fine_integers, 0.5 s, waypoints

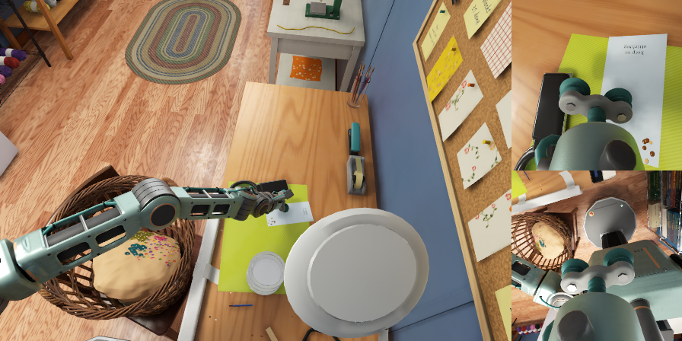R 312 61 643, 0 0 -100, 0 -100 0, 40. L 636 738 43, 50 51 -70, 20 -86 -48, 40. Camera 588 182 1030, -6 56 -83, 99 14 2
31152,6138,64275,31412,-19,-11,4000,63564,73830,4270,-24903,-702,-7479,4000

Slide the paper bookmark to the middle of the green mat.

31165,6137,64271,31413,-18,-10,4000,63485,73481,1594,-24806,-630,-7395,4000
